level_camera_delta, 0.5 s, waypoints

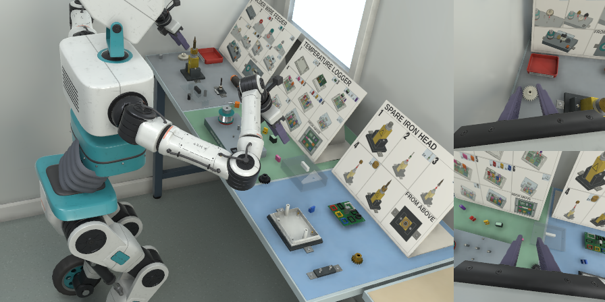R 272 1041 1564, 48 83 28, 51 0 -86, 39. L -91 1100 2308, 45 79 41, 68 0 -73, 39. Base. Camera 1172, 5 58 81, 100 -9 0

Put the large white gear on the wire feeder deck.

R500499500 L503519506501500500500 B500500500
